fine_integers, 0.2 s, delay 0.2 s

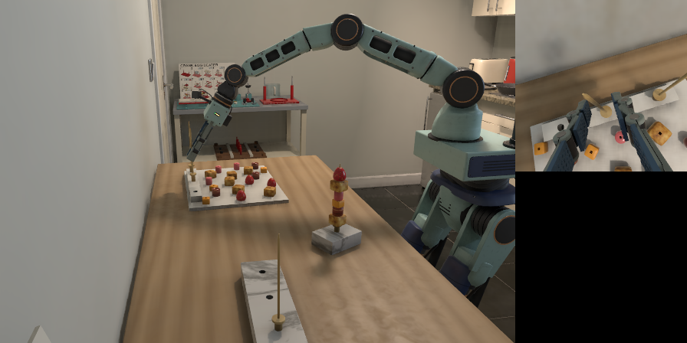R 795 -217 129, 52 -1 -85, -2 -100 0, 34. Base. Camera 794 1160 504, -14 -94 -31, -99 15 -1
79545,-21747,12861,30205,-291,8547,3400,0,0,0

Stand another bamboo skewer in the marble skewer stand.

79695,-21797,12684,30129,-284,8711,1,-5,3,0
